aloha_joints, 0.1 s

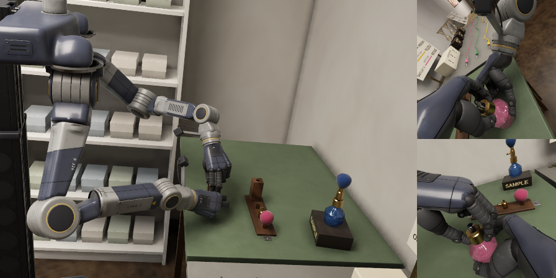R joints 100 33 -121 99 38 -18 56, 484 -138 31, 32 76 -57, 92 -38 0, 52, tips 16 14 124, 24 81 125, 7 81 125, -10 43 55, -22 42 50. L joints 3 53 -63 67 69 -61 -43, 487 -134 71, 7 -8 -99, -2 100 -8, 22, tips 16 -29 124, 23 -66 125, 6 -65 124, -10 -40 59, -21 -40 53. Torso joints 590. Base. Camera 92 -1174 697, 31 87 -38, 95 -28 11
[0.052, 0.929, -1.094, 1.176, 1.204, -1.065, -0.743, 0.23, 0.016, -0.029, 0.124, 0.023, -0.066, 0.125, 0.006, -0.065, 0.124, -0.010, -0.040, 0.059, -0.021, -0.040, 0.053, 1.739, 0.580, -2.113, 1.726, 0.666, -0.323, 0.982, 0.54, 0.016, 0.014, 0.124, 0.024, 0.081, 0.125, 0.007, 0.081, 0.125, -0.010, 0.043, 0.055, -0.022, 0.042, 0.050, 0.590, 0.000, 0.000, 0.000]

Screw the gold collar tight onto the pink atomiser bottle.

[-0.071, 1.040, -1.019, 0.875, 1.498, -1.277, -1.297, 0.08, 0.016, -0.047, 0.118, 0.022, -0.054, 0.122, 0.005, -0.056, 0.121, -0.010, -0.041, 0.057, -0.021, -0.041, 0.052, 1.735, 0.582, -2.113, 1.720, 0.671, -0.321, 0.981, 0.39, 0.017, 0.046, 0.116, 0.022, 0.064, 0.123, 0.006, 0.065, 0.122, -0.010, 0.043, 0.056, -0.021, 0.041, 0.051, 0.590, 0.000, 0.000, 0.000]
